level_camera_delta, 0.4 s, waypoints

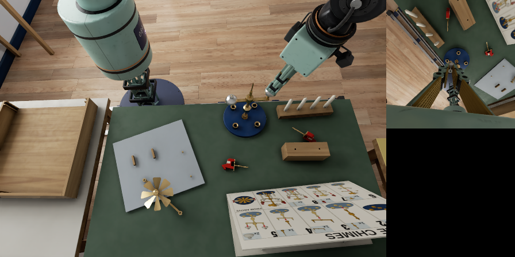R 201 575 397, -17 98 13, -69 -2 -72, 12. Camera 1602, -9 91 41, 100 10 0

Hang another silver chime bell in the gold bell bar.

R499511500501500498489
